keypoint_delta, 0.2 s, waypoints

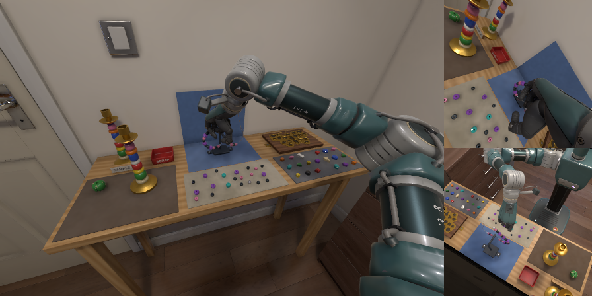R -6 265 440, 13 99 5, -66 5 75, 14, tips 18 26 107, 17 68 108, 6 43 74, -10 40 66, -21 39 59. Base. Head -18 33. Camera 401, 0 55 83, 100 0 0

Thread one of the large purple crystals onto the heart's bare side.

R478544494489502497486501494t500500500i500500500m500500499r500500500l501500500 B500500500
